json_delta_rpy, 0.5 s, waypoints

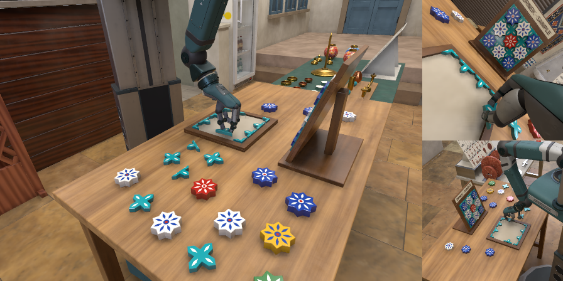R 362 112 39, 5 -6 -100, 91 40 2, 6, tips 15 30 124, 16 59 126, 6 44 70. Base. Camera 954 -259 392, -77 41 -49, 48 87 -4

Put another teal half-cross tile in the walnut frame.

{"arm": {"position": {"x": 1.4, "y": 0.4, "z": -14.5}, "rotation": {"roll": 0.7, "pitch": 0.4, "yaw": -1.4}, "grip": 0.00, "thumb": {"thumb_x": 0.1, "thumb_y": 3.3, "thumb_z": -0.8}, "index": {"index_x": 0.0, "index_y": -2.9, "index_z": -0.8}, "middle": {"middle_x": -0.1, "middle_y": -0.2, "middle_z": 0.5}}, "base": {"forward": 0.1, "left": 0.0, "turn_left": 0.0}}
